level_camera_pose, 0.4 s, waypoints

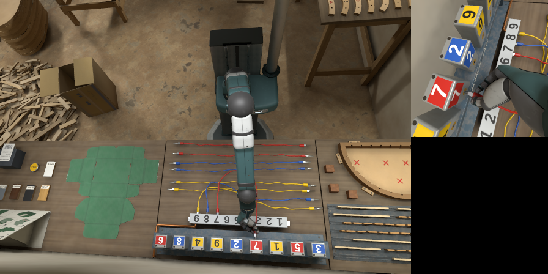R 48 1234 41, 55 58 -60, -71 71 4, 4, tips 14 34 124, 15 61 127, 7 45 63. Base. Camera 1388, -13 92 37, 99 14 0
R512809260555558440429571504004t500500500i500500500m500500500 B500500500

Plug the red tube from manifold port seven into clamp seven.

R512809263553552434433574504011t501494500i500504499m500499509
